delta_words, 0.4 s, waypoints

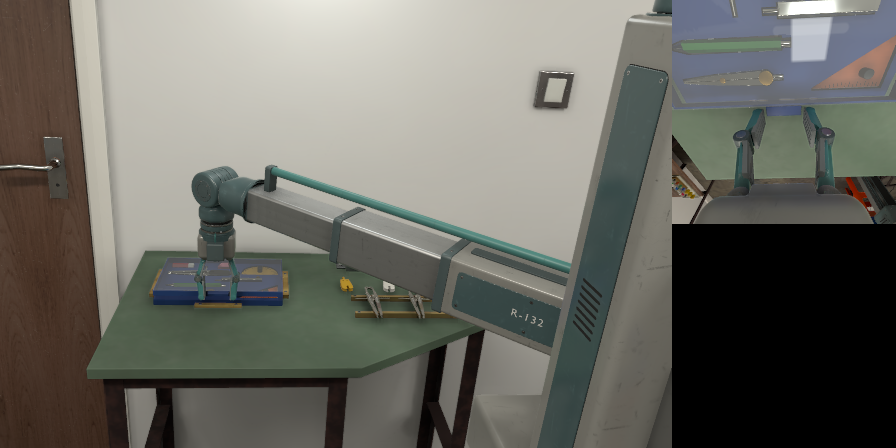R -208 588 1087, 0 100 0, 100 0 9, 50. Camera 630, 2 36 93, 100 -6 0

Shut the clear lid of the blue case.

R up 10 away 2 tipaway 0
